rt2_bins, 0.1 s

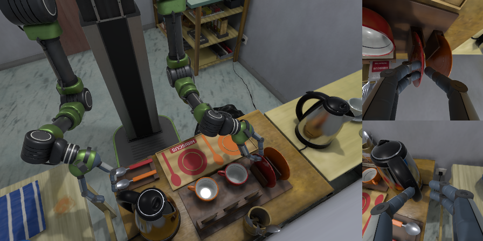R 575 -168 207, 71 28 -64, 37 -93 0, 27, tips 0 -24 146, 12 21 146, -12 21 146. L 592 379 125, 62 41 -67, -35 91 23, 5, tips 0 12 145, 12 -10 147, -12 -10 147. Base. Camera 871 -10 865, -58 18 -80, 33 94 -3

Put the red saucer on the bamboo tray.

0 121 141 127 131 124 139 201 128 129 127 128 128 128 128 128 128 128 128 128 128 128 128 255 128 128 128 128 129 128 128 129 128 128 128 128
